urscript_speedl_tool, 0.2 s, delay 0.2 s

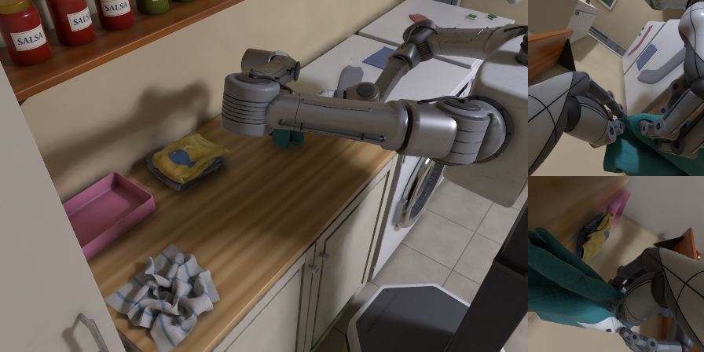R 71 744 1172, -68 17 72, -73 1 -69, 0, tips 18 47 132, 29 61 135, 7 63 135, -11 58 131. L 42 697 1205, -7 88 46, -57 35 -75, 0, tips 19 -50 132, 27 -63 136, 5 -61 136, -12 -55 132. Base. Camera 915, 0 67 75, 100 0 0

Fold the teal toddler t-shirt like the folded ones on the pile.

speedl(in_tool([-0.016, -0.012, -0.020, -0.11, 0.28, -0.02]), a=5) # right
rq_move(255) # right
set_thumb([0.000, 0.000, 0.000]) # right
set_index([-0.001, -0.009, 0.001]) # right
set_middle([0.000, 0.000, 0.000]) # right
set_ring([0.000, 0.000, 0.000]) # right
speedl(in_tool([0.000, 0.000, 0.000, 0.00, 0.00, 0.00]), a=5) # left
rq_move(255) # left
set_thumb([0.000, 0.000, 0.000]) # left
set_index([0.000, 0.000, 0.000]) # left
set_middle([0.000, 0.000, 0.000]) # left
set_ring([0.000, 0.000, 0.000]) # left
set_base([0.000, 0.000, 0.00])
